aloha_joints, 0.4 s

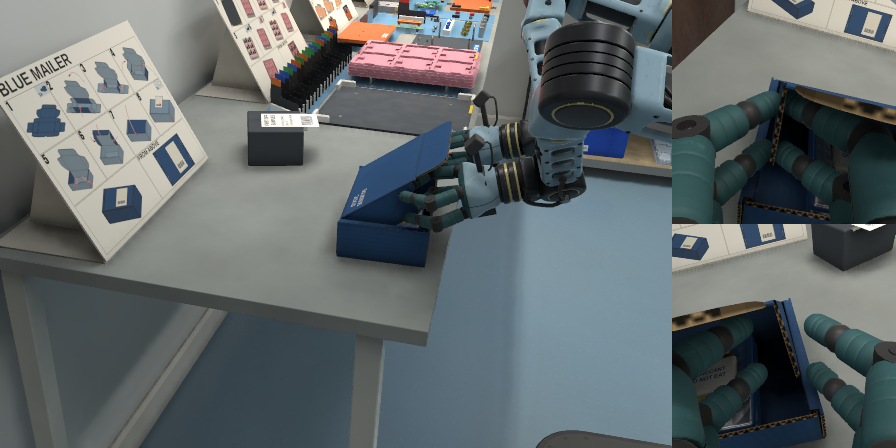R joints 108 19 -133 127 -163 91 54, 510 -88 105, 95 -6 -32, -12 -98 -18, 31, tips 18 -27 131, 19 20 131, -19 23 131, -19 -20 131. L joints 109 19 -135 127 -164 90 56, 515 96 102, 95 6 -31, 13 -97 19, 0, tips 19 5 129, 19 -8 129, -19 -14 130, -19 0 127. Torso joints 618. Base. Camera 445 1103 592, 16 -87 -47, -98 -20 4
[1.911, 0.339, -2.362, 2.213, -2.856, 1.569, 0.973, 0.00, 0.019, 0.005, 0.129, 0.019, -0.008, 0.129, -0.019, -0.014, 0.130, -0.019, 0.000, 0.127, 1.888, 0.337, -2.321, 2.217, -2.843, 1.592, 0.936, 0.28, 0.018, -0.027, 0.131, 0.019, 0.020, 0.131, -0.019, 0.023, 0.131, -0.019, -0.020, 0.131, 0.618, 0.000, 0.000, 0.000]

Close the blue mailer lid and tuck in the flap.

[1.911, 0.342, -2.361, 2.209, -2.849, 1.558, 0.969, 0.00, 0.019, -0.007, 0.123, 0.019, 0.008, 0.120, -0.019, 0.002, 0.123, -0.019, -0.016, 0.116, 1.927, 0.426, -2.293, 2.376, -2.753, 1.768, 0.965, 0.26, 0.019, -0.023, 0.131, 0.019, 0.021, 0.131, -0.019, 0.021, 0.130, -0.019, -0.020, 0.131, 0.618, 0.000, 0.000, 0.000]
